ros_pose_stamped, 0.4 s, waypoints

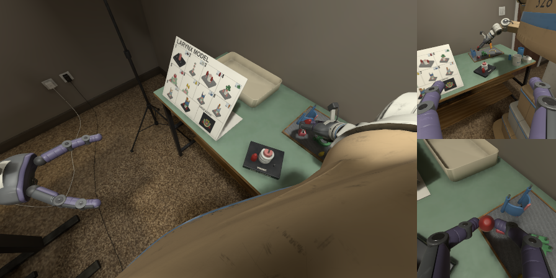R 217 -587 137, 67 -34 -67, -44 -90 1, 19, tips 0 -18 145, 0 18 146. L 314 90 342, -24 -93 -28, -96 26 -4, 126, tips 0 75 146, 0 -74 147. Base. Camera 73 -37 667, 46 -28 -84, -53 -85 0
right_pose: {position: {x: 0.2174, y: -0.5873, z: 0.1368}, orientation: {x: 0.889, y: -0.207, z: 0.397, w: 0.096}}
right_gripper: {position: 0.0188}
right_thumb: {thumb_x: 0.0000, thumb_y: -0.0176, thumb_z: 0.1455}
right_index: {index_x: 0.0000, index_y: 0.0177, index_z: 0.1462}
left_pose: {position: {x: 0.3142, y: 0.0903, z: 0.3417}, orientation: {x: 0.475, y: -0.642, z: 0.379, w: 0.467}}
left_gripper: {position: 0.1261}
left_thumb: {thumb_x: 0.0000, thumb_y: 0.0746, thumb_z: 0.1460}
left_index: {index_x: 0.0000, index_y: -0.0741, index_z: 0.1465}
base: {forward: 0.0000, left: 0.0000, turn_left: 0.000}

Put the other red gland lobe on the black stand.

right_pose: {position: {x: 0.1741, y: -0.4362, z: 0.1270}, orientation: {x: 0.945, y: 0.010, z: 0.326, w: -0.001}}
right_gripper: {position: 0.0042}
right_thumb: {thumb_x: 0.0000, thumb_y: -0.0050, thumb_z: 0.1406}
right_index: {index_x: 0.0000, index_y: -0.0012, index_z: 0.1382}
left_pose: {position: {x: 0.3141, y: 0.0904, z: 0.3417}, orientation: {x: 0.475, y: -0.643, z: 0.379, w: 0.466}}
base: {forward: 0.0001, left: 0.0000, turn_left: 0.000}
